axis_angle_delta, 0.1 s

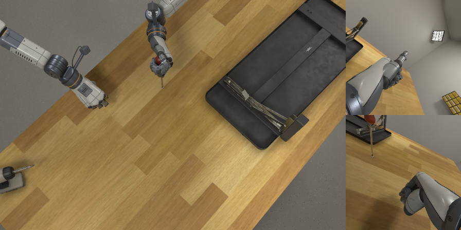R 473 50 63, -17 20 -96, 76 65 0, 0, tips 21 44 80, 17 48 124, 6 44 75, -10 40 66, -23 38 60. L 491 226 258, 82 -58 -2, -58 -82 0, 0, tips 66 -95 80, 22 -36 65, 5 -33 66, -12 -32 66, -27 -37 69. Camera 956 315 1205, -33 -2 -94, 4 100 -3

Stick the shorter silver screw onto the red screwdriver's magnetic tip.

right thumb: 0.0 0.0 0.0; index: 0.0 0.1 0.0; middle: 0.0 0.0 0.0; ring: 0.0 -0.1 0.1; little: 0.0 0.0 0.0
left position: 0.3 1.3 0.7; rotation: 0.74 0.63 -0.23 0.1; thumb: -0.2 -0.1 0.0; index: 0.0 -0.3 -0.6; middle: 0.0 -0.4 -0.7; ring: 0.1 -0.1 -0.4; little: 0.0 0.0 -0.2
